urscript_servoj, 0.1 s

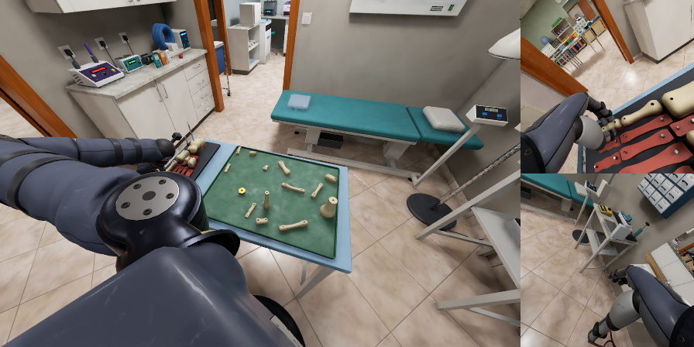R joints 40 124 -41 121 100 -45 23, 383 -492 285, 0 0 -100, 99 -17 0, 96, tips 15 -12 123, 21 106 124, 4 106 125, -13 107 122, -28 104 102. L joints 84 126 -117 107 42 -77 126, 79 711 41, -3 9 -100, 59 -80 -9, 10, tips 15 -34 124, 24 -58 126, 7 -59 125, -9 -40 60, -20 -39 55. Torso joints 721. Base. Head 51 48. Camera 100 61 591, 43 52 -74, 77 -63 0
servoj([0.7029, 2.1588, -0.7239, 2.1125, 1.7450, -0.7928, 0.4022]) # right
rq_move(0) # right
set_thumb([0.015, -0.012, 0.123]) # right
set_index([0.021, 0.106, 0.124]) # right
set_middle([0.004, 0.106, 0.125]) # right
set_ring([-0.013, 0.107, 0.122]) # right
set_little([-0.028, 0.104, 0.102]) # right
servoj([1.4622, 2.1999, -2.0470, 1.8724, 0.7344, -1.3362, 2.1973]) # left
rq_move(229) # left
set_thumb([0.015, -0.034, 0.124]) # left
set_index([0.024, -0.058, 0.126]) # left
set_middle([0.007, -0.059, 0.125]) # left
set_ring([-0.009, -0.040, 0.060]) # left
set_little([-0.020, -0.039, 0.055]) # left
set_torso([0.721])
set_base([0.000, 0.000, 0.0000])
set_head([0.8837, 0.8307])

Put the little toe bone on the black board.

servoj([1.4645, 2.1953, -2.0559, 1.8683, 0.7321, -1.3316, 2.2026]) # left
rq_move(255) # left
set_thumb([0.016, -0.041, 0.122]) # left
set_index([0.023, -0.054, 0.125]) # left
set_middle([0.006, -0.055, 0.124]) # left
set_ring([-0.010, -0.040, 0.059]) # left
set_little([-0.019, -0.039, 0.056]) # left
set_base([0.000, 0.000, 0.0002])
set_head([0.8821, 0.8308])
